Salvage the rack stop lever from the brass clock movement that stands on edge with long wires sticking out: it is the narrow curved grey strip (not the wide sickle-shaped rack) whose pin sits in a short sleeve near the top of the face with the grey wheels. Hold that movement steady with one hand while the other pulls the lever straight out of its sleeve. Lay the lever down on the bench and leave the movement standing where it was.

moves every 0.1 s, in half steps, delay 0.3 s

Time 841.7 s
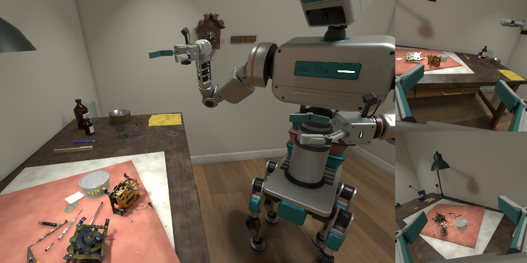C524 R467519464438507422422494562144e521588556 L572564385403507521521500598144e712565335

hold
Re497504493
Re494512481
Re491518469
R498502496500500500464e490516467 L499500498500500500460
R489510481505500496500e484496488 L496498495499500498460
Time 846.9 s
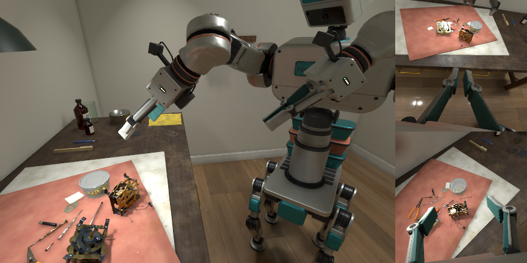C524 R465552368435572526537500593108e525511434 L546548358426567503504500600012e676498336

R498572496503500497500e466534497 L498568495e484614459
R497564499e462532499 L497562499e483602462
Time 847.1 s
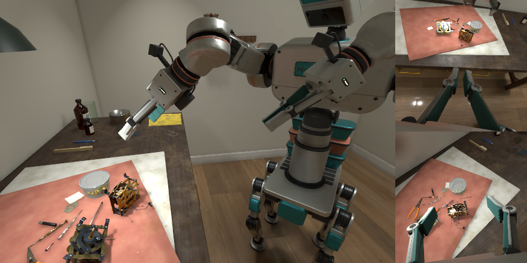C524 R465554369435572526537500593108e524512434 L545550358426567503504500600012e675501334

R500556500e462528499 L499554498500500500500e485590465
R500556500e462530499 L500554500e483584466
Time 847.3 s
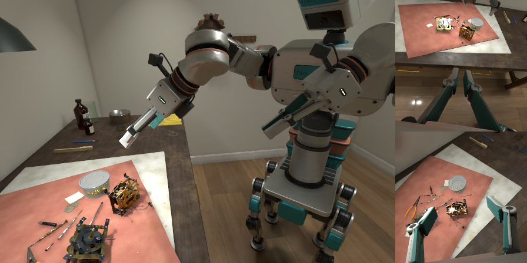C524 R465560368436572526537499593108e522514434 L545555358426567504504499600012e674510331

R499554498e464530498 L499552498501500497500e484580468
R499552498502500499500e466530497 L498550501e482576469
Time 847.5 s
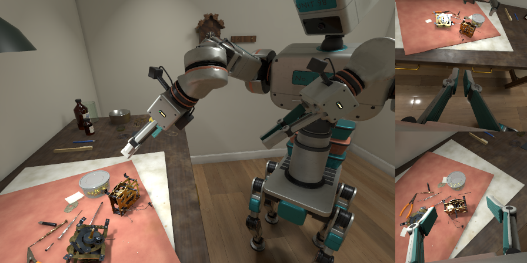C524 R465566368436572527537498593108e519517434 L545561358426568504504498600012e673520327

R498548501e466528497 L498546501e482574469
R501550502e466530497 L501548502e482576469
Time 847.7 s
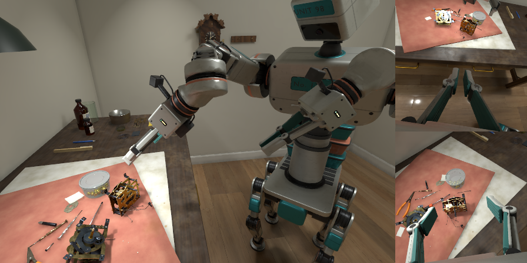C524 R465571368436572527536498593108e515520434 L545566357427568504504498600012e672527324

R501548502e466528497 L500548500e482574469
R501546502e468530497 L500546500e482576469
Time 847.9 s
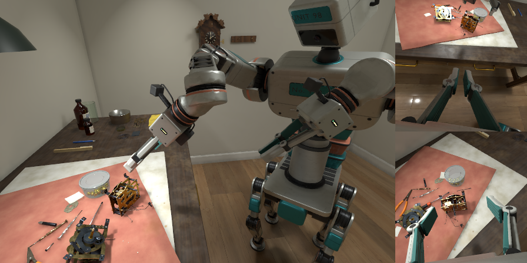C524 R465576367436572527536498593108e512522434 L545570357427568505504497600012e670534322

R501540502e471528498 L500542500e480572469
R501538502500502500500e471528498 L501542502499500503500e480572469
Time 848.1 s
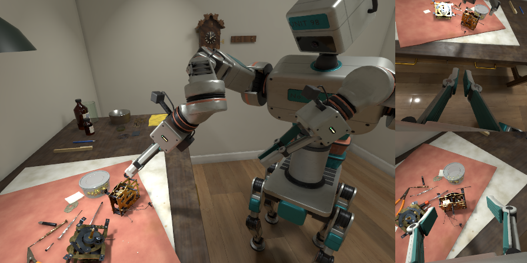C524 R465580368436572527536497593108e509525434 L545574358427568505504497600012e669541319

R501536502498502501500e473526499 L501540502e478574470
R501528502e477522502 L502532504497500503500e476570471
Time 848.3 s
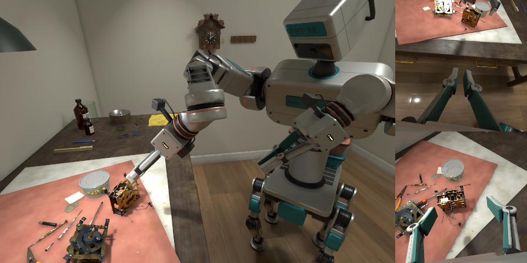C524 R465584368436572527536497593108e506527434 L545579357427568505504497600012e667547316

R501514502496500502500e483512505 L502518504496500502500e474558476
R502494504497500503500 L502500505496500502500e481534487
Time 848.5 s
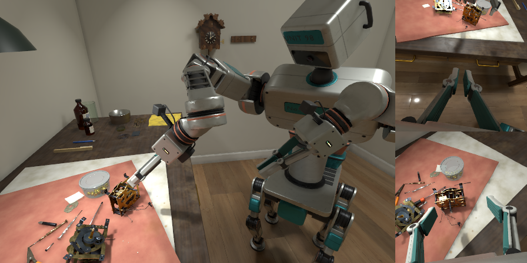C524 R465588368436572527536497593108e503530434 L545582358427568505504497600012e665553314

R503488503 L502494504496500502500
L501494502
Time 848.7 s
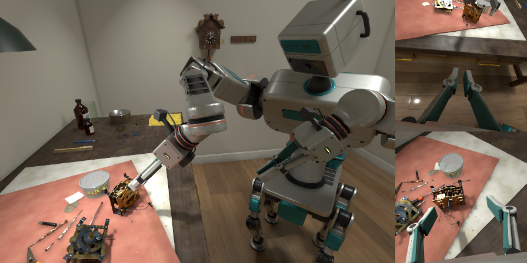C524 R465591368436572527537498593108e501532434 L545586358426568504504498600012e663560311

hold
R497512499
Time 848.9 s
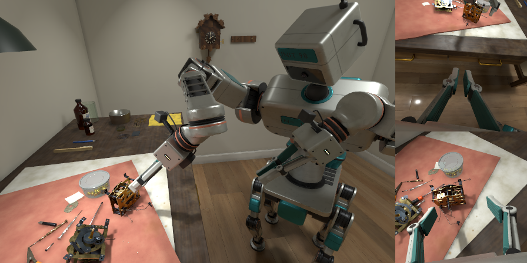C524 R465591368435572525536500593108e500532435 L545586358426567504504499600012e661564310

L499506498
hold
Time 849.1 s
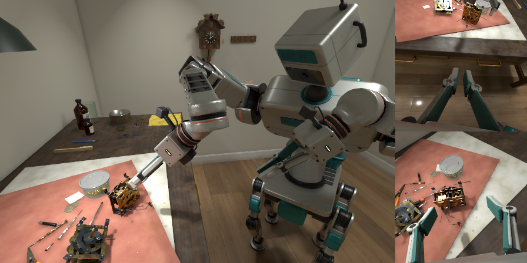C524 R465588368435571525536501593108e500531435 L546584358425566503504501600012e661563310

R493506488
R480522474
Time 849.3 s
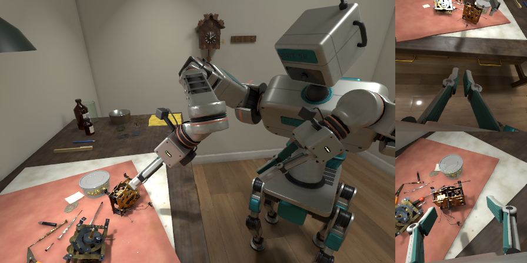C524 R465590368435572526537500593108e500532435 L545586358426567503504500600012e661564310

R467536464
R459542466
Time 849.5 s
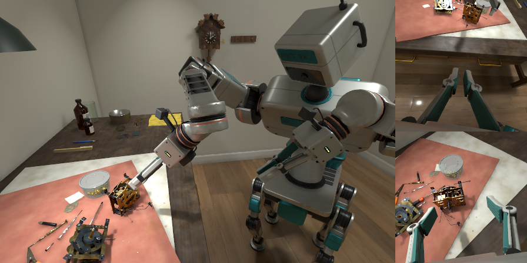C524 R465589368435572525537500593108e500531435 L546585358426567503504500600012e661564310

R455546478500500500500
R453552492
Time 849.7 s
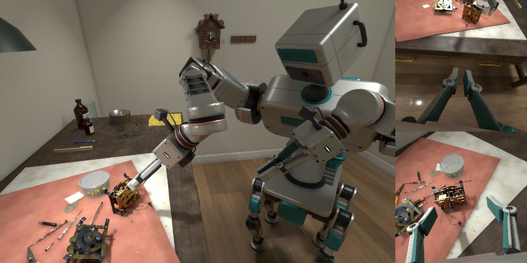C524 R464591367435572526537500593108e500533433 L546585358426567503504500600012e661564310

R456554504500500500500
R459550511
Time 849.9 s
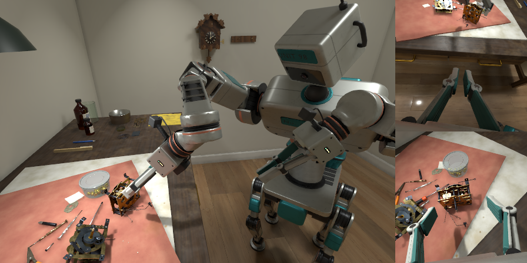C524 R461594364435572526537500593108e501536430 L546586358426567503504500600012e661564310

R465542511
R472534510
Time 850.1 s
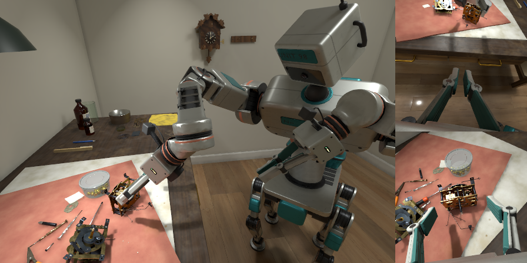C524 R457598362436572526537499593108e500540429 L546585358426567503504500600012e661564310

R483524505
hold
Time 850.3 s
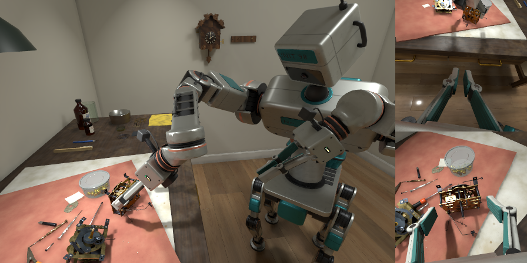C524 R453603363436572527537499593108e498543429 L546586358426567503504500600012e661564310

hold
R500500500500500500477
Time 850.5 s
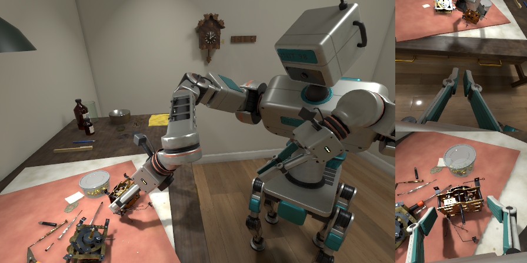C524 R450606364436572526537499593108e496545430 L546585358426567503504500600012e661564310

hold
hold
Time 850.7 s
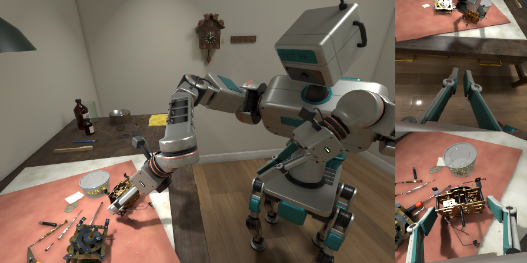C524 R449607365435572526537499593108e496546430 L546586358426567503504500600012e661564310

hold
hold
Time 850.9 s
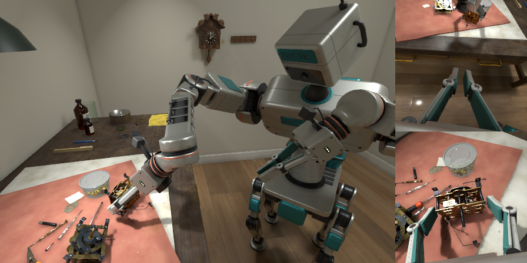C524 R449607365435572526537500593108e496546430 L546585358426567503504500600012e661564310

hold
R500500500500500500490
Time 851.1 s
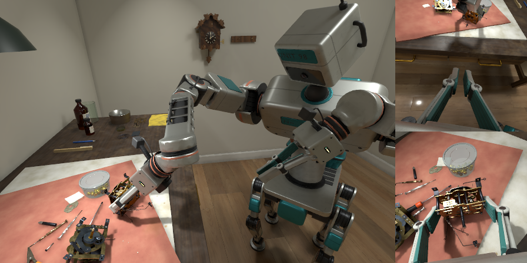C524 R449607365436572526537499593087e496546430 L546586358426567503504500600012e661564310

hold
hold
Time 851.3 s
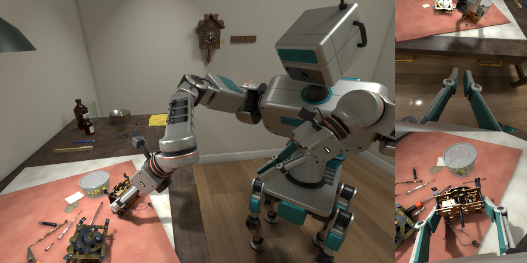C524 R449607365436572526537499593087e496546430 L546586358426567503504500600012e661564310

hold
R500484500500498500500
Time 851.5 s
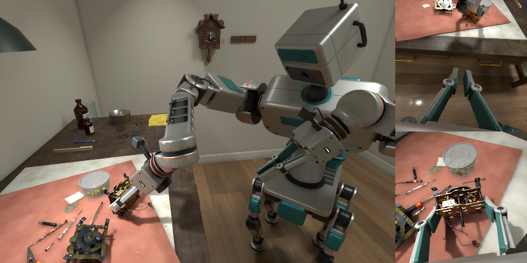C524 R449607365436572526537499593087e496546430 L546586358426567503504500600012e661564310

R502470499500494500500
R502464499500482500500
R502468499500468500500
R502476499500458500500
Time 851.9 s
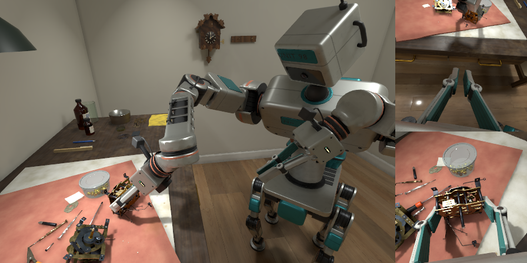C524 R449607365436572526537499593087e496546430 L546586358426567503504500600012e661564310

R501480497500454500500
R503480497500454500500
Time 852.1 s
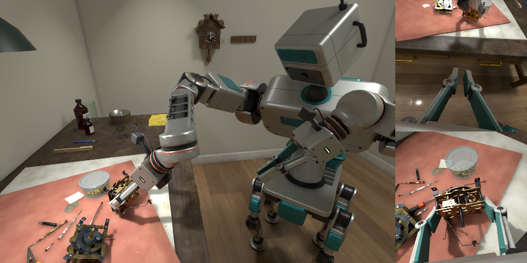C524 R449603364435572524534499594087e495543432 L546586358426567503504500600012e661564310

R503480497500454500500
R504482498499454498500
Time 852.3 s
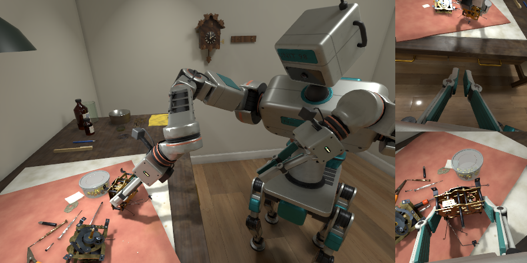C524 R449601364432572516522499597087e492541437 L546586358426567503504500600012e661564310

R504484498499454498500
R505482498500454500500
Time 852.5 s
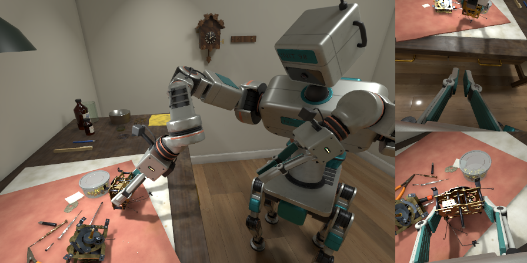C524 R450600364430572506508499600087e489540443 L546586358426567503504500600012e661564310

R507484497500454500500
R508484499500452500500
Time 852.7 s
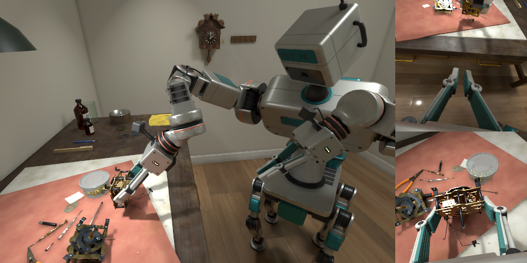C524 R450598364430572497495499600087e486539449 L546586358426567503504500600012e661564310

R506486499500452500500
R508484499500452500500
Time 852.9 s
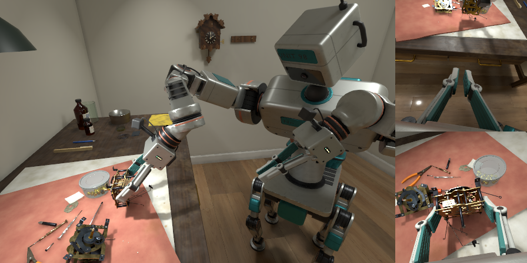C524 R450597364432572487481500598087e483539455 L546586358426567503504500600012e661564310

R508484499500454500500
R511486500500454500500
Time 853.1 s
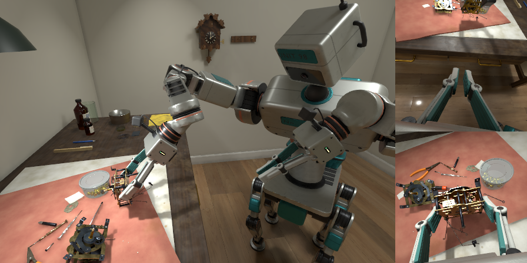C524 R451595363434572478467499594087e481540461 L546586358426567503504500600012e661564310

R511488500500454500500
R513490501500454500500
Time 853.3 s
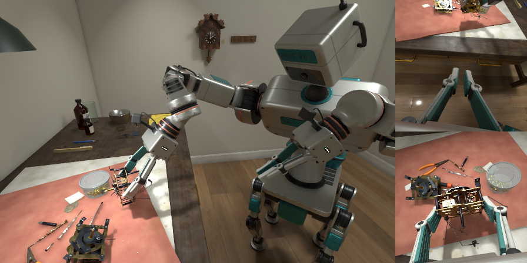C524 R451594363438572468454499589087e479542467 L546586358426567503504500600012e661564310

R513490499500454500500e482540554
R513490501500454500500
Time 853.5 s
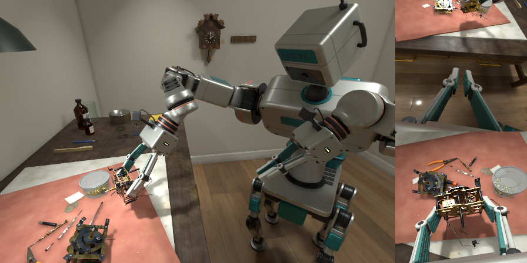C524 R452593363443572460442499582087e477544472 L546586358426567503504500600012e661564310

R512490501499454498500
R514492502499452498500
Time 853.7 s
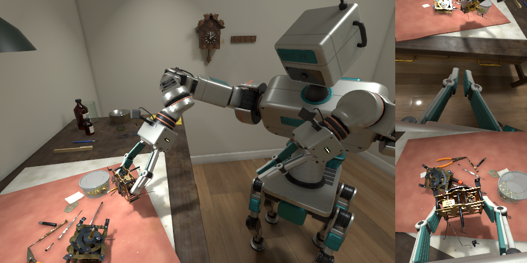C524 R453592363449572453431499573087e475546477 L546586358426567503504500600012e661564310

R516492502500452500500
R516494502498454501500
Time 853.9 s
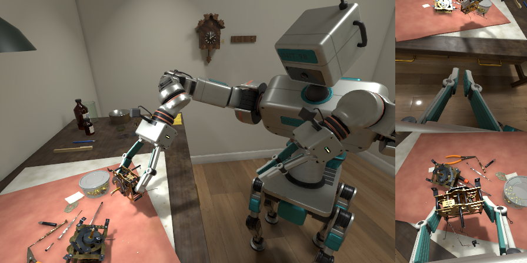C524 R454591363456572447422499563087e474549482 L546586358426567503504500600012e661564310

R516494502498454501500
R516496502500454500500
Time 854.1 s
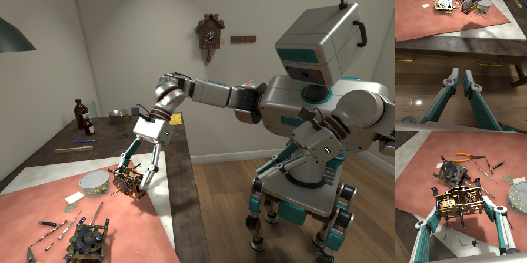C524 R456591363464572441414499551087e473552485 L546586358426567503504500600012e661564310

R514494502500454500500
R517496503500454500500
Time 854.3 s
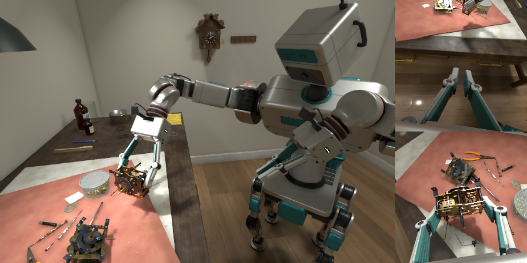C524 R457590363473572437408499538087e473554488 L546586358426567503504500600012e661564310

R517496503500454500500
R517496503498452501500
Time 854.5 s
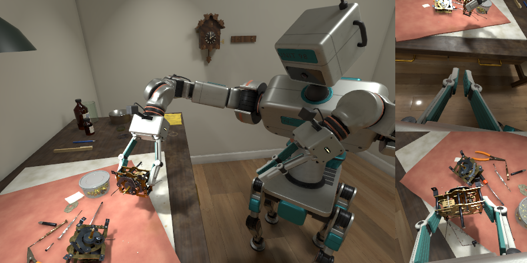C524 R458590363482572433403499525087e472555490 L546586358426567503504500600012e661564310

R517498503499452498500 L498498501
R519498503499452498500 L486494504500502500500
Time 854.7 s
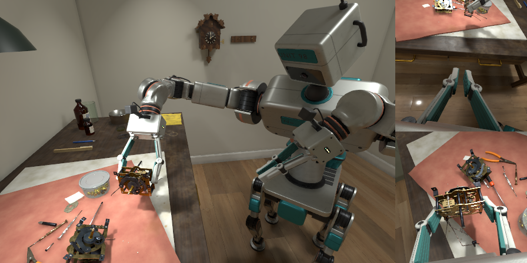C524 R460590364491572432401499512087e472557491 L546586358426567503504500600012e661564310

R517498503500454500500 L472488506502504499500
R517498503498454501500e499498474 L456482509502506499500
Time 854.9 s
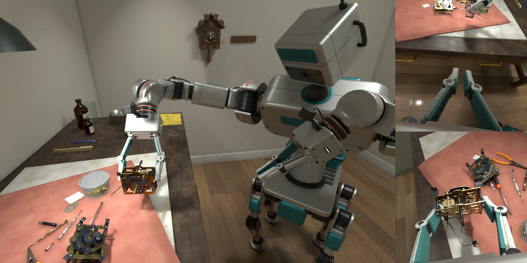C524 R461589364501572431400499498087e472558491 L546586358426567503504500600012e661564310

R517498503498454501500 L444476512502508499500
R519498503500454500500 L432472515502510499500
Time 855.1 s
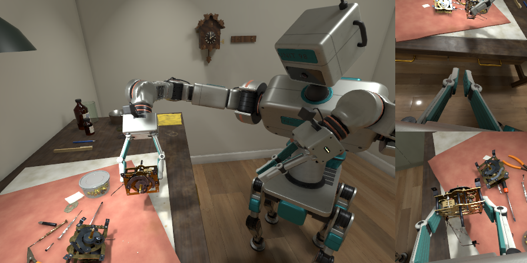C524 R463589364511572432401500484087e472559490 L545585358426567503504500600012e661564310

R519496503500454500500 L422472517504512498500
R519498503500452500500 L418474517504512498500
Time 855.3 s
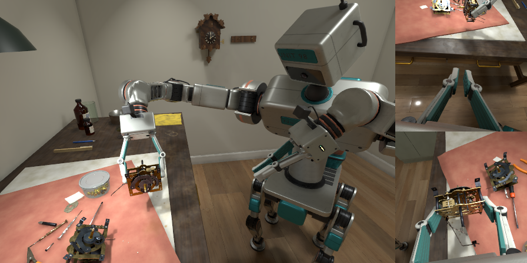C524 R464589365520572434405499470087e471560488 L542584359426567505506499600012e657563311

R519498503498452501500 L416478517504512498500
R519498503498452501500 L416482517502512499500
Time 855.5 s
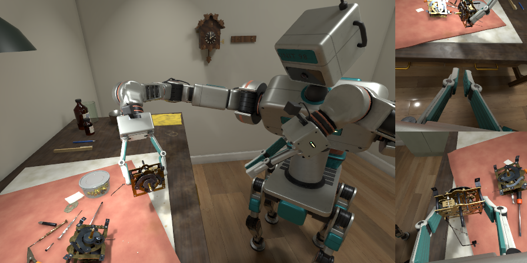C524 R466589365529572437410499457087e472559485 L536582360427568507509499600012e652562312

R519498505500454500500 L414488518502514499500
R519496505500454500500 L416496517502514499500
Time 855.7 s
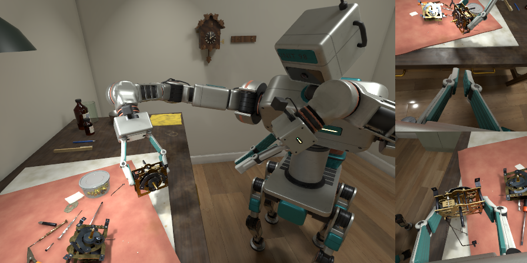C524 R467589365538572442416499445087e472559480 L529579362428568511513498599012e646562314

R519498505501454502500 L418506517502512499500
R519498503501454502500 L426518515502510499500
